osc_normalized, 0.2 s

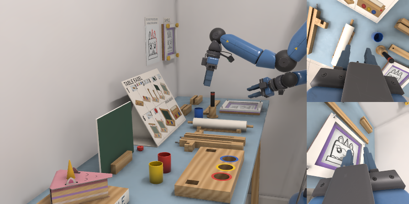R 462 -130 103, 87 -29 -39, 21 -50 84, 31. L 634 189 207, 20 11 -97, 27 -96 -5, 40. Base. Camera 280 1884 505, 34 -92 -22, -94 -34 -3

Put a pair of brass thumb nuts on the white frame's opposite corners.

[0.282, 0.071, 0.134, 0.202, 0.135, -0.132, 0.16, 0.108, -0.080, 0.054, -0.004, -0.034, 0.064, 0.16, 0.000, 0.000, 0.000]
